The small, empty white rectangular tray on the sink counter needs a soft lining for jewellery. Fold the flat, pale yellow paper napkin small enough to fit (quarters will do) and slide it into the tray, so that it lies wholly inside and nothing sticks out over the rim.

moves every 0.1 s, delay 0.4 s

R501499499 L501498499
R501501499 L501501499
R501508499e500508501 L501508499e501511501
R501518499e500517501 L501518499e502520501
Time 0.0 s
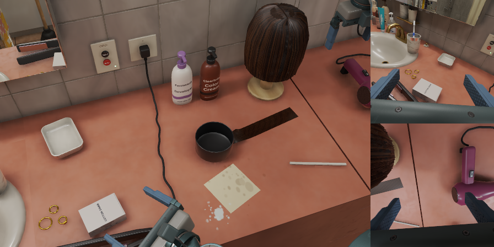C552 R620682463500600500595500531110e646661384 L474684336425525560560488579110e510667213

R501527499e500525500 L501527499e504528501
R501530500e500527500 L501530500e505531501
R501529500e500527500 L501529500e504530501
R501526499e500526500 L501526499e501529501
R501521499e500525502 L501520499e496525501
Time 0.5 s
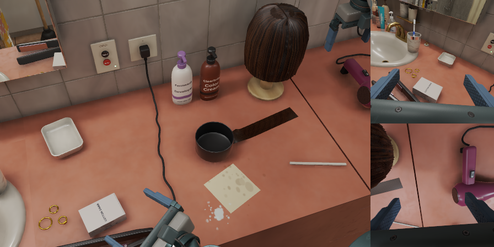C552 R620686463500600500595500531110e646665383 L474688336425526560560488579110e511672213

Re499518502 L501512499e494518501
hold
hold
hold
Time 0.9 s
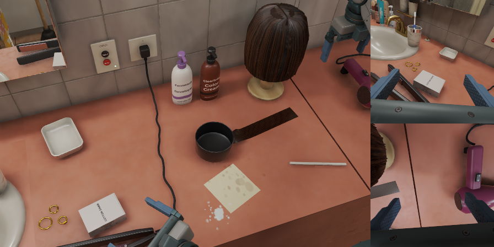C552 R620696463500600500595500531110e646674383 L474698336424525560560488579110e512681213

R502500499
hold
hold
L502498499505497495500
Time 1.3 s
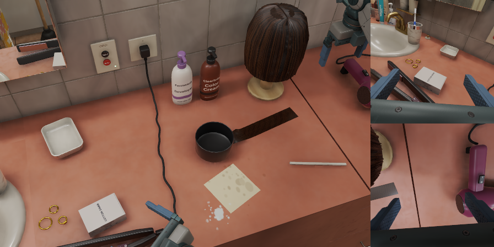C552 R619698463500600500595500531110e646677384 L474700336425526560560488579110e510683213

L503496500510493489500
L506494500517488480500
L507493502523485474500
L509493503527482469500
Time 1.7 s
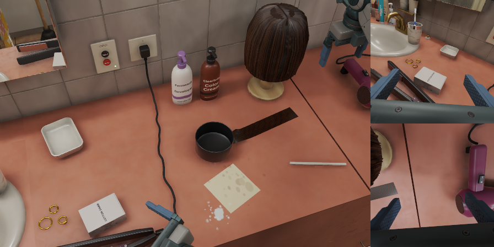C552 R620698463500600500595500531110e646677384 L474700336425526560560488579110e510683213

L510494504528481467500
L511495505528480466500
L512497506528480466500
L514498508528480465500
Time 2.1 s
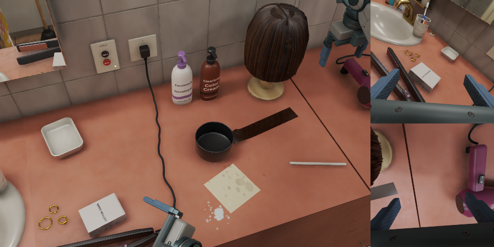C552 R620698463500600500595500531110e646677384 L476699337423532556543460581110e512686215

L516498509527480465500
L517498510526479465500
L518499511525478464500
L519499512524478464500
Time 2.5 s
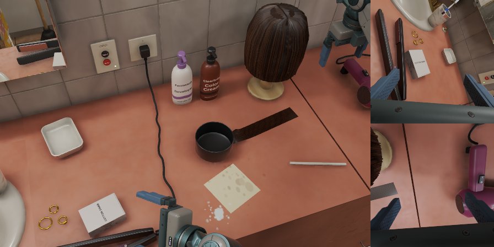C552 R620698463500600500595500531110e646677384 L480698339427547550496424565110e512691223

L520499512524477464500
L521499512522476464500
L522499512521475463500
L523499513519474463500
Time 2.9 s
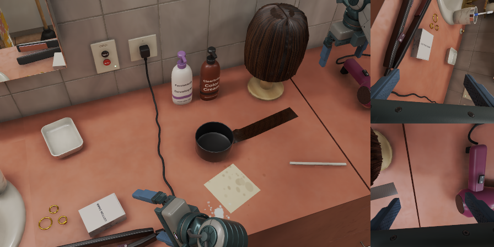C552 R620698463500600500595500531110e646677384 L485698342436559549455419538110e511694229

L524498513518473463500
L525498513517473463500
L525498513515472463500
L525499513514472463500
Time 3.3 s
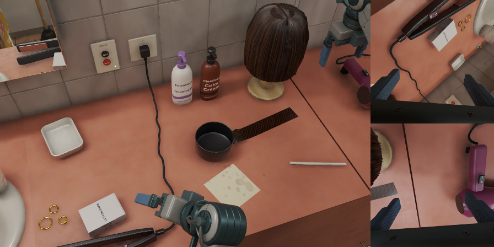C552 R620698463500600500595500531110e646677384 L491698346450571549419441502110e508696237

L525499513512471462500
L525499513510470462500
L525499513508469462500
L525500513507469463500
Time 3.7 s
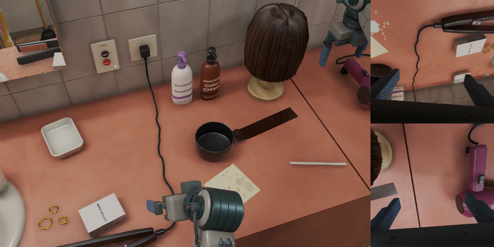C552 R620698463500600500595500531110e646677384 L500698351468581550408488462110e505698246

L525501513506469463500
L525503513505468463500
L525503513504468463500
L524505514502468463500
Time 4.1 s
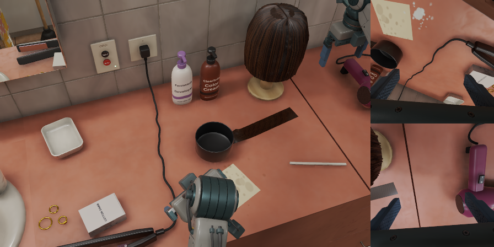C552 R620698463500600500595500531110e646677384 L508698356487585551431529434110e504699252

L524506514501468463500
L524509514500468463500
L523511514500467463500
L523513514500467463500
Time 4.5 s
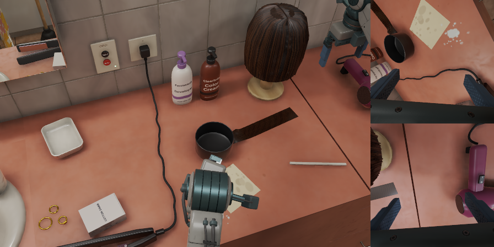C552 R620698463500600500595500531110e646677384 L515699360502585552470551419110e506700255

L522515513499467463500
L522518512499467463500
L520522511498467464500
L519525510498468465500
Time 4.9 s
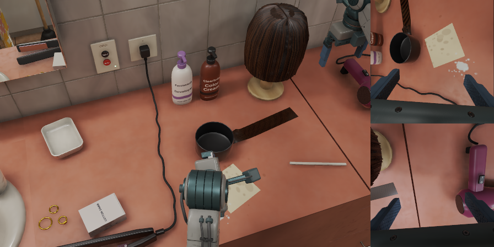C552 R620698464500600500595500531110e646677384 L523703365518581556524551418110e510703256

L517526508499469467500
L514523506499474473500
L511519503499479479500
L507511502
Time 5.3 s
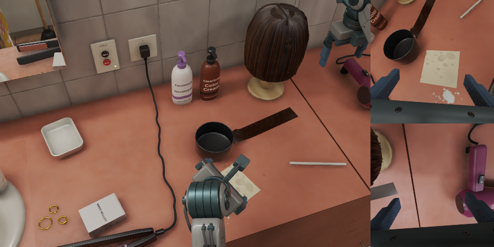C552 R620698463500600500595500531110e646677384 L531711370528572564575525439110e522707252

L503505501500494494500
L501501500
hold
hold
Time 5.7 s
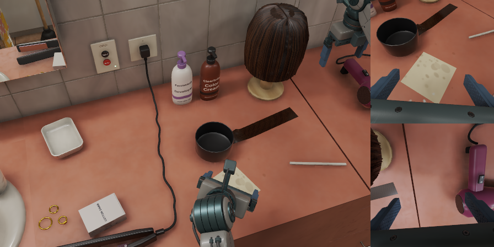C552 R620698463500600500595500531110e646677384 L535718371529565570592501461110e532709247

hold
hold
hold
L501497498
hold
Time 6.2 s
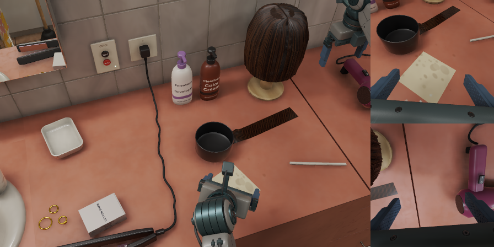C552 R620698463500600500595500531110e646677384 L535718372529564571592500462110e532709247

hold
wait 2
L503507504500500500478
L505516509500500500460
L507523513500500500460
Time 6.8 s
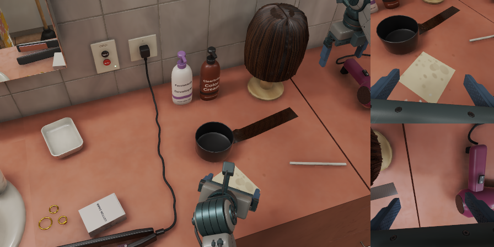C552 R620698463500600500595500531110e646677384 L535718371529564571592500462110e532709247

L508526514500500500460
L508527515
L508527514500500501460
L506523511500499501462
L504519506
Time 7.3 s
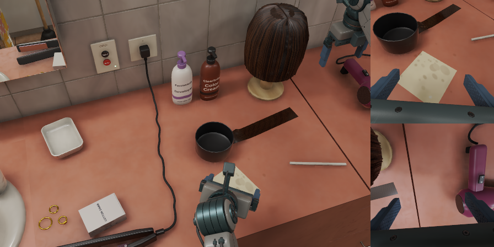C552 R620698463500600500595500531110e646677384 L536722374529564571592500462110e537710249

L502515502
L500512500500500500500
L500508499
hold
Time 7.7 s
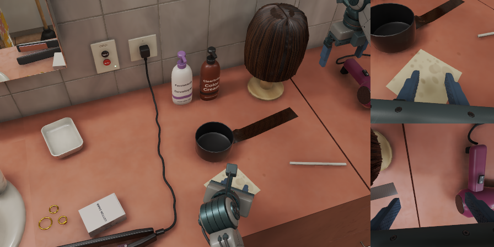C552 R620698464500600500595500531110e646677384 L538731379529564571592500462034e545713253

hold
hold
L502502497499502500500
L505501494499503500500
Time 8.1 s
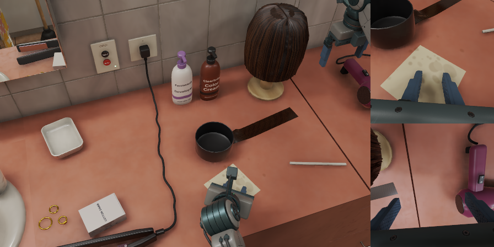C552 R620698463500600500595500531110e646677384 L539735379529564571593500462034e547713254

L508500490499505500500
L510500486500507501500
L512500484500509501500
L512500483500509500500
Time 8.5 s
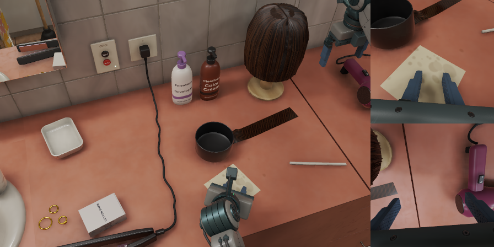C552 R620698463500600500595500531110e646677384 L539735379530564571592500462034e546713254

L512500483499509500500
L512500483499509500500
L511500483499509500500
L511500483500509500500
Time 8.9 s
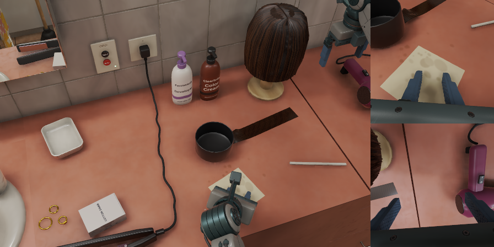C552 R620698463500600500595500531110e646677384 L543735375535564568589501454034e546712250

L511500482500509500500
L511500482500509500500
L510501482500509500500
L510501482499509500500
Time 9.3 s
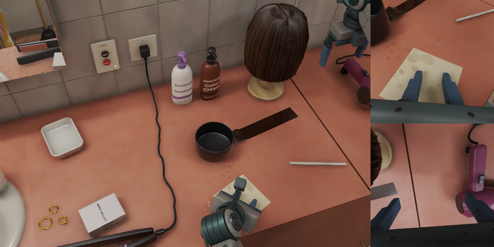C552 R620698463500600500595500531110e646677384 L546735370541564565584500446034e545711248

L509501481499508500500
L509501481499506500500
L508501482
L507499483500502501500
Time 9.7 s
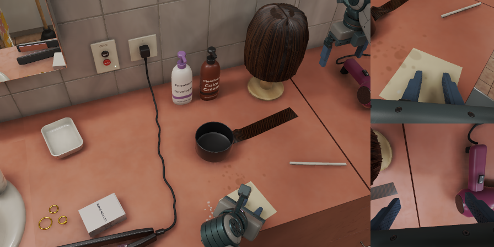C552 R620698463500600500595500531110e646677384 L549735365547564561579500438034e544710244

L505494487500502501500
L504489491502503502503
L503485493508507506503
L504485491515511510504
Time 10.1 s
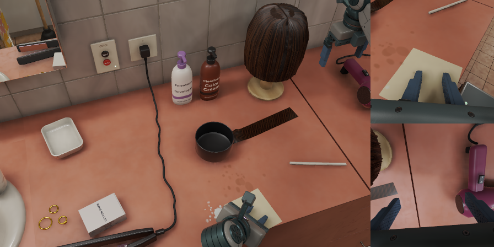C552 R620698463500600500595500531110e646677384 L551735359551564557575500433034e543709240

L505486487523517516500
L507487483530522519504
L506491479533524522500
L505496477534524522500
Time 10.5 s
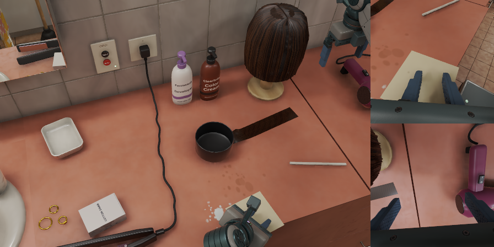C552 R620698464500600500595500531110e646677384 L552732356551563558571506430034e543708237

L503500479530522520500
L502504483525518517500
L500508491517512511500
L499511497510507506500
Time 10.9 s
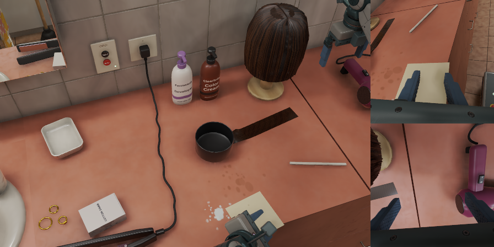C552 R620698463500600500595500531110e646677384 L554729350554553565544549424041e540702224

L498512502
L498512505
L499508504
L500504502
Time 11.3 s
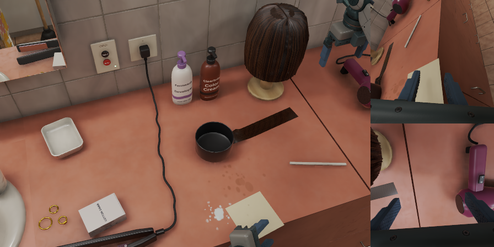C552 R620698463500600500595500531110e646677384 L555731346558546567524570432041e538699219

L501501500500500501500
hold
hold
hold
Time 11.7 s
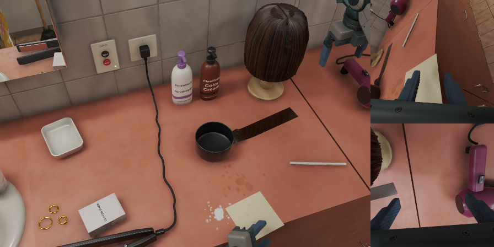C552 R620698464500600500595500531110e646677384 L554734347559545567522572434041e538700221

L501499499500496500493
L502499500500491500485
L503499500500487499500
L503499500501487500500
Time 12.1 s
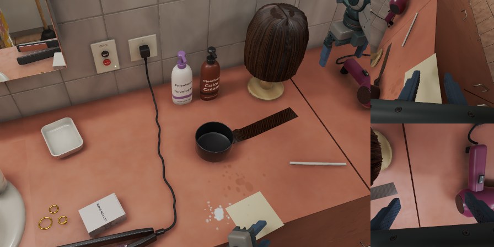C552 R620698463500600500595500531110e646677384 L554735347558545567521572434041e539700222

L503499499501491500500
hold
L501499500500498500500
L500499500500499500474
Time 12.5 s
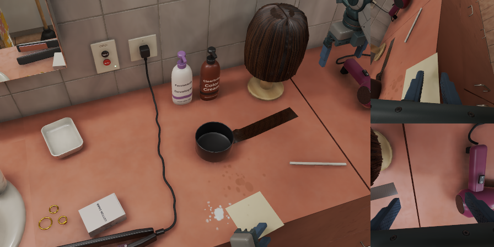C552 R620698463500600500595500531110e646677384 L554735347551545574529572437026e545700219

hold
L500499499500500500500
hold
L500500498
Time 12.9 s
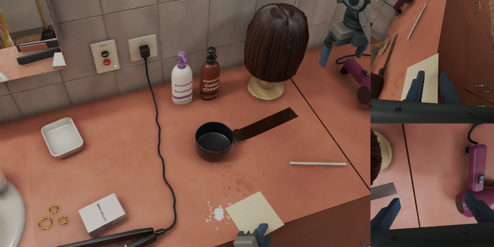C552 R620698464500600500595500531110e646677384 L555735348547545576532572438005e548699218

L500494500496500498500
L499486503493500496500
L497481507489500494500
L495479511486501492500
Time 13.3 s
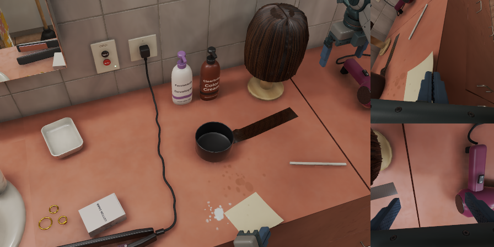C552 R620698463500600500595500531110e646677384 L555734348547544577531573439002e547699218

L493481514483501491500
L491484515481500490500
L491488516480500490500
L491492517479500489500
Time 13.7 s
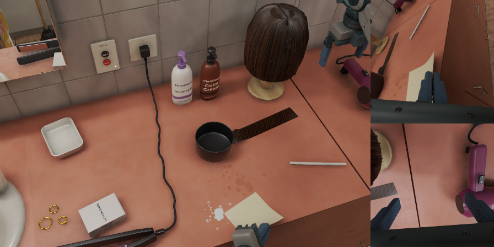C552 R620698463500600500595500531110e646677384 L554730349549548573535566433002e545700219

L490496518479500489500
L490500519479500489500
L490504519480500490500
L491508518481500491500
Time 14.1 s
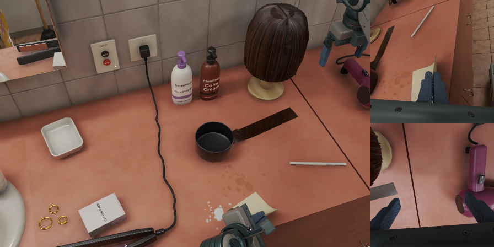C552 R620698464500600500595500531110e646677384 L551725355556558559541542419002e534705234

L492512516484500492500
L493513514487500493500
L495510509492500496500
L498505504496500498500
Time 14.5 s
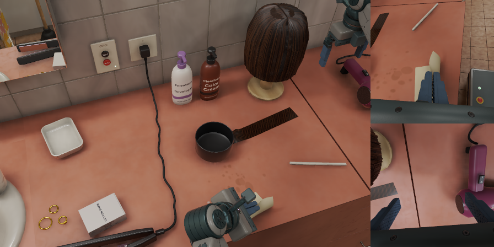C552 R620698464500600500595500531110e646677384 L547727362563563545545517412002e530709250

hold
hold
hold
hold
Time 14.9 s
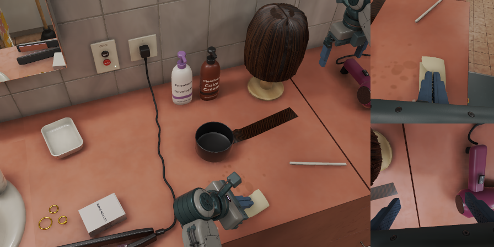C552 R620698464500600500595500531110e646677384 L546730365567564537545504411002e529710257

L500499500500500500539
hold
hold
hold
hold
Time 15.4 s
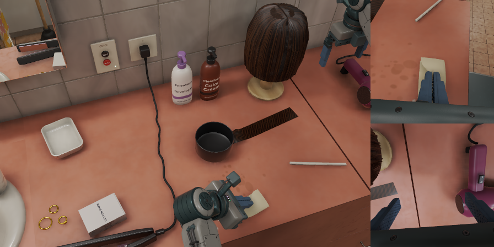C552 R620698463500600500595500531110e646677384 L546731366567564537545504411002e529710258

hold
hold
L499500502
L496503507499500500500
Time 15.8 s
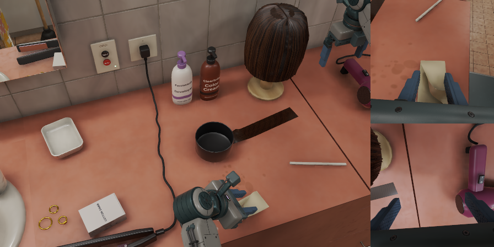C552 R620698463500600500595500531110e646677384 L545731366567564537545504411041e529710258

L495503511
L494501512498500500500
L495491508
L495478500499500500519
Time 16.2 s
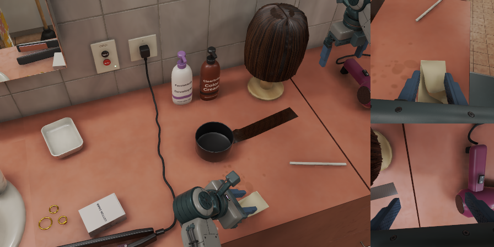C552 R620698463500600500595500531110e646677384 L545731366567564537545503411041e529710258

L489472488499503500500
L478474476499508500529
L471482471499510499500
L470489472499510499500
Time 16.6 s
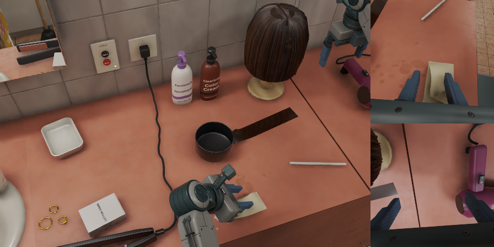C552 R620698464500600500595500531110e646677384 L543729370568565536546501411041e527710263

L478494480499507499500
L488496488
L497497495500502500500
hold
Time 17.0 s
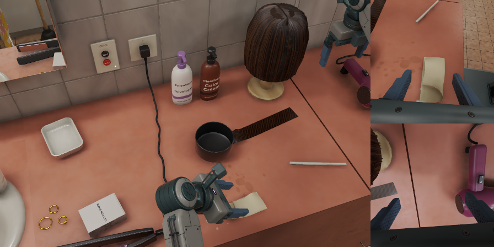C552 R620698463500600500595500531110e646677383 L536723363570565530538501408070e517707260

hold
hold
L508505504500499500480
L517512509500497500460
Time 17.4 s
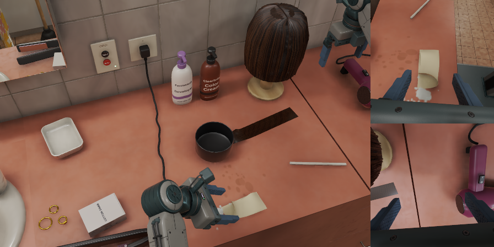C552 R620698463500600500595500531110e646677384 L532722359572565526534500406070e509702257

L525517513500495500460
L527520514500495500460
L519521510500496500460
L508520504
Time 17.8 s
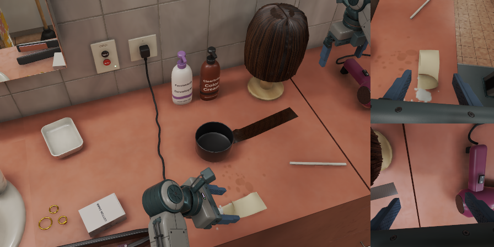C552 R619698463500600500595500531110e646677384 L533723360572564526534500406070e510703258

L497516498
L491512495
L490509494
L493508495500499500500
